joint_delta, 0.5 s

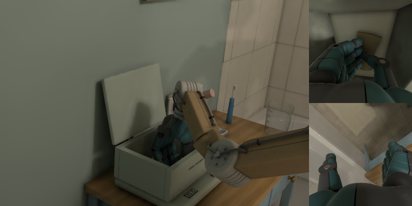R joints 57 16 62 18 -116 -80, 662 -242 891, -1 0 -100, 0 100 0, 156, tips 0 -96 181, 43 93 184, 14 93 184, -14 93 184, -43 93 184. L joints 38 41 68 32 -101 39, 607 517 834, 10 11 -99, -71 -69 -15, 0, tips 0 9 180, 43 -5 184, 14 -5 184, -14 -5 184, -43 -5 184. Torso joints 464. Camera -551 811 1500, 92 -18 -36, -16 -98 7

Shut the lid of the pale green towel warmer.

R500500502500499500500 L486529607474487537537t500526500i500474499m500474499r500474499l500474499
